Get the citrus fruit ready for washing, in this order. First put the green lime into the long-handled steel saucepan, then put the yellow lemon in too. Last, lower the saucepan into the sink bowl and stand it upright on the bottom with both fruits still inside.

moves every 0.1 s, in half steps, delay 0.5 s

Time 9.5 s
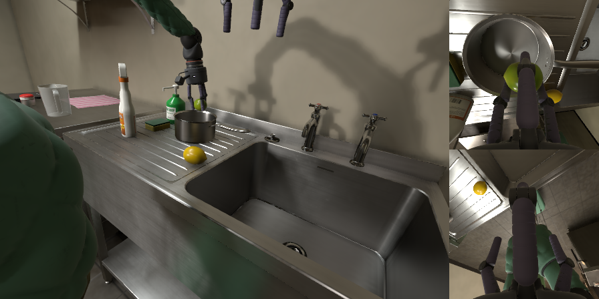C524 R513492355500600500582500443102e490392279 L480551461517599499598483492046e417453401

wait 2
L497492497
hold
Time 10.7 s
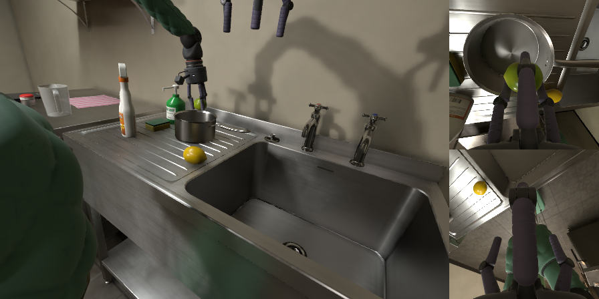C524 R513492355500600500582500443102e490392279 L480550461517599499598483492046e417453401

L516596497
L512576495
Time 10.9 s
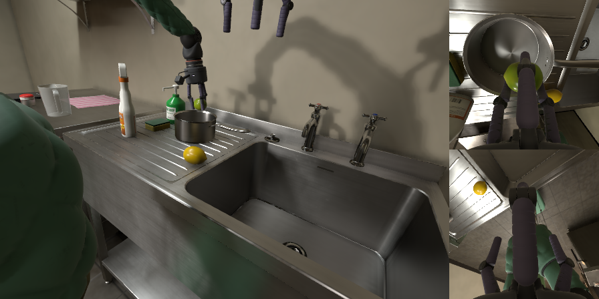C524 R513492355500600500582500443102e490392279 L480551461517599499598483492046e417453401

L508556496501500498514
L505534497
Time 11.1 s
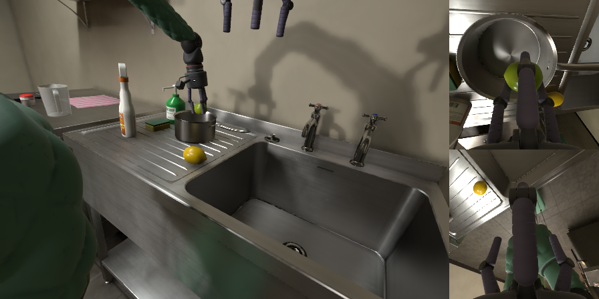C524 R513492355500600500582500443102e490392279 L481556461517599498598483492046e418457402

L501516498
hold
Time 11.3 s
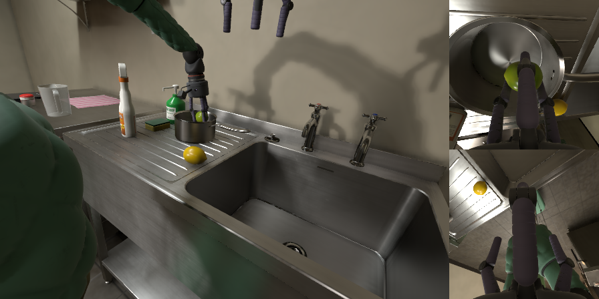C524 R513492355500600500582500443102e490392279 L482565461517599498598483492046e421466402

hold
hold
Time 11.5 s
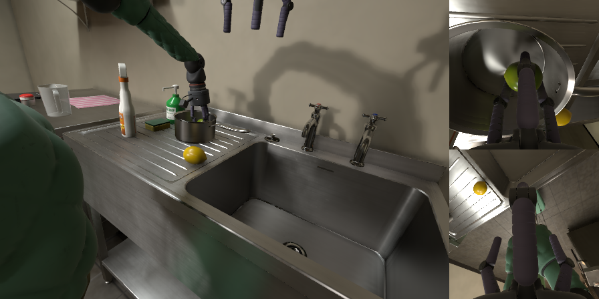C524 R513492355500600500582500443102e490392279 L484572461517599498598483492046e422472402

hold
hold
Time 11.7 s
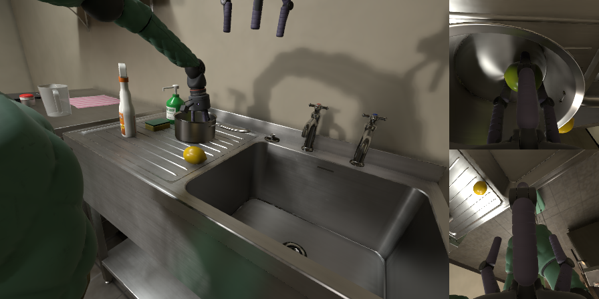C524 R513492355500600500582500443102e490392279 L484576460517599498598483492048e423476401

hold
hold
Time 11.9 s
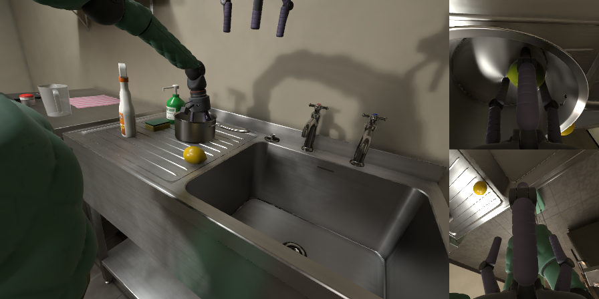C524 R513492355500600500582500443102e490392279 L484577461517598498598482492060e423477401

hold
hold
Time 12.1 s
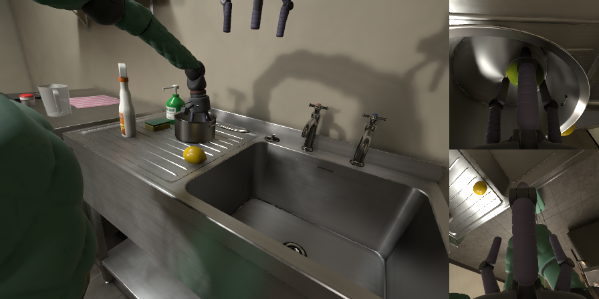C524 R513492355500600500582500443102e490392279 L484577461517598498598482492060e423477401

L494474498
L490450497
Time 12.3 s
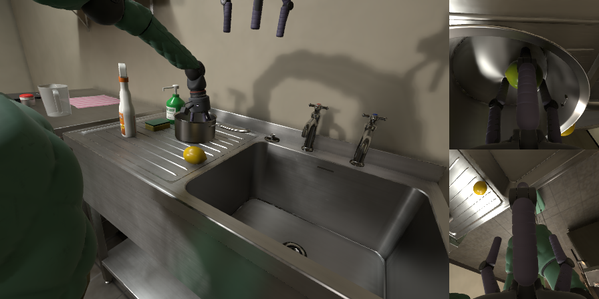C524 R513492355500600500582500443102e490392279 L484577461517598498598483492060e423477401

L484414497
L481388494
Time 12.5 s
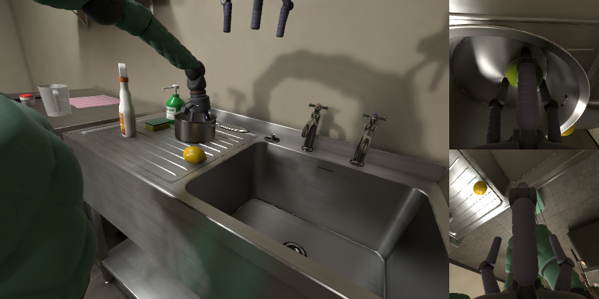C524 R513492355500600500582500443102e490392279 L484577461517598498598483492060e423477401

L479372481499498502500
L480366464499496504534
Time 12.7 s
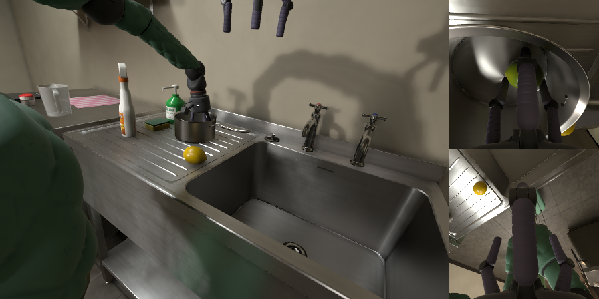C524 R513492355500600500582500443102e490392279 L484577461517598498598483492060e423477401

L486382432500492506500
L491406405499488508500
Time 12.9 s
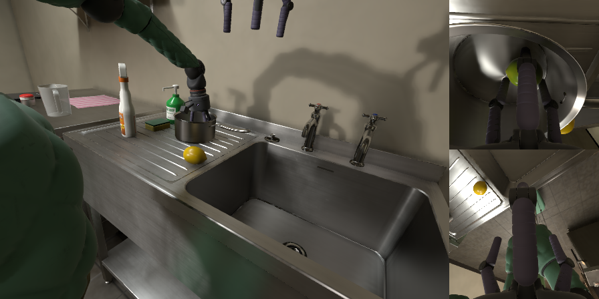C524 R513492355500600500582500443102e490392279 L484575461517598498598482492060e423475401

L498442377499486510500
L502474364499486510500
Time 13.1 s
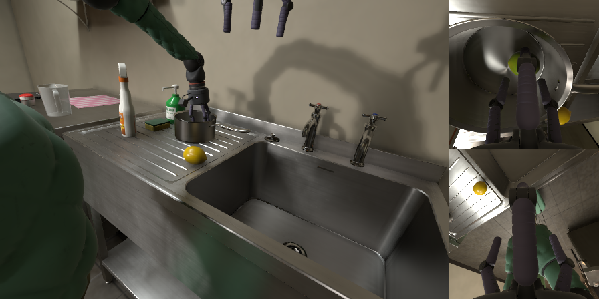C524 R513492355500600500582500443102e490392279 L483568460518598499598482492060e421467402

L504504356499484510500
L504522356498482512500
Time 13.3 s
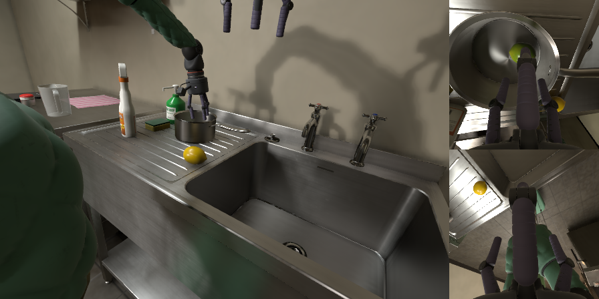C524 R513492355500600500582500443102e490392279 L481557459517599499598483493060e418456401

L504532356498480512500
L503538360498478514500e541486465
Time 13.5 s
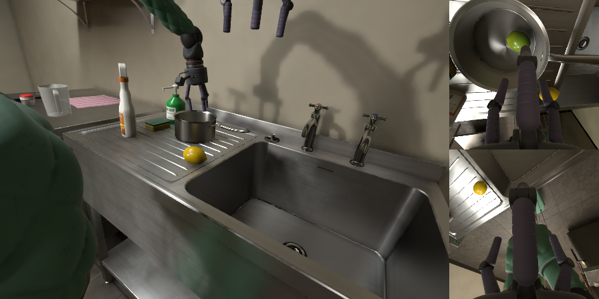C524 R513492355500600500582500443102e490392279 L481549453515599500599485496072e416446399

L503540368498480512500e542492467
L503540379498482512500
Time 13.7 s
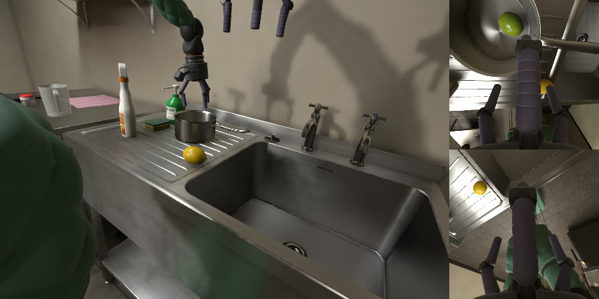C524 R513492355500600500582500443102e490392279 L481546443513599500599487500094e416438395

L502534404499486508500
L501526427498490506500
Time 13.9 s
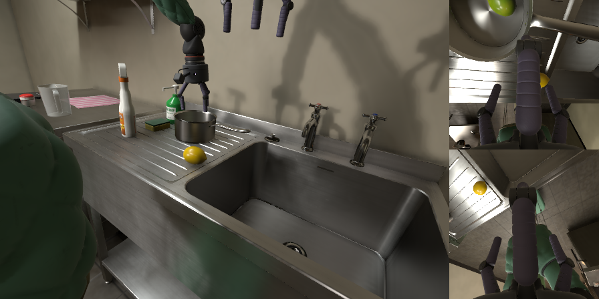C524 R513492355500600500582500443102e490392280 L481547431510600501599490504094e417434391

L497514457
L497504478499496502500
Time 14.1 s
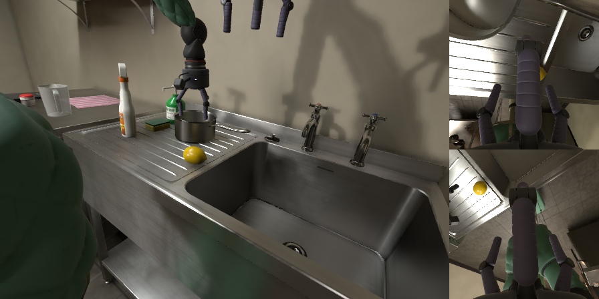C524 R513492355500600500582500443102e490392280 L482550420506600501599494510094e420432388

hold
hold
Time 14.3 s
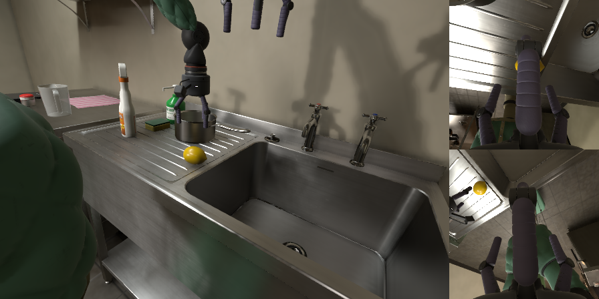C524 R513492355500600500582500443102e490392280 L482554411503600500599497516094e423431386

hold
hold
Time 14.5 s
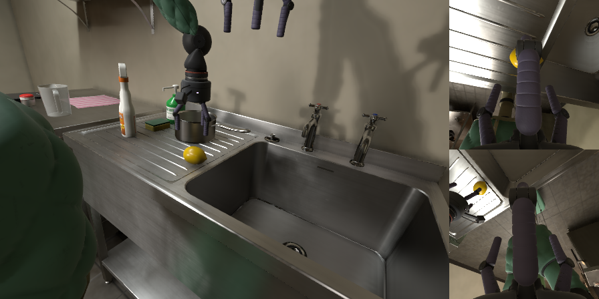C524 R513492355500600500582500443102e490392280 L483556404500600501598499519094e426431383

L498514499
L498534499
